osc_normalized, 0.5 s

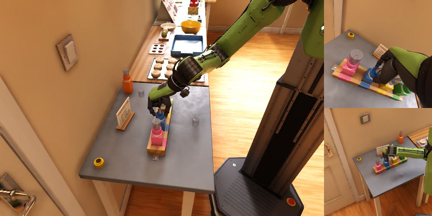R 421 -385 115, 0 0 -100, 51 -86 0, 17, tips 11 23 125, 20 65 126, 6 45 70, -11 41 62. Base. Camera 836 47 657, -53 -54 -65, -70 72 -2

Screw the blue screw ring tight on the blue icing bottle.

[0.000, 0.000, 0.000, 0.000, 0.000, 0.000, 0.51, -0.014, -0.155, 0.030, -0.029, 0.150, 0.038, 0.000, 0.000, 0.000, 0.000, 0.000, 0.000, 0.000, 0.000, 0.000]
